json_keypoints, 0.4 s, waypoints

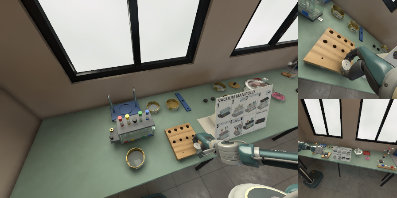R 313 -343 60, -1 1 -100, 100 -7 -1, 34, tips 16 22 124, 23 72 125, 6 71 125, -10 40 63, -21 39 57. Base. Head -12 46. Camera 130 -23 702, 68 -14 -72, -21 -98 0
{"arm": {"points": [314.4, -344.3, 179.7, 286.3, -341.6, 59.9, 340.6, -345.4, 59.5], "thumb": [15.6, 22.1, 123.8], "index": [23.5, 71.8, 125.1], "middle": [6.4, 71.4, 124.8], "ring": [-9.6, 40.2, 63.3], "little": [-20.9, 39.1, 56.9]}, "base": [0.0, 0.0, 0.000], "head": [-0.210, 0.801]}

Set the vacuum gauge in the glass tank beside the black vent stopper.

{"arm": {"points": [316.1, -342.5, 207.0, 295.7, -340.3, 87.1, 334.7, -343.0, 86.8], "thumb": [15.6, 36.2, 120.8], "index": [22.5, 63.8, 123.1], "middle": [6.4, 63.3, 122.7], "ring": [-9.6, 40.2, 58.4], "little": [-20.8, 39.9, 53.0]}}
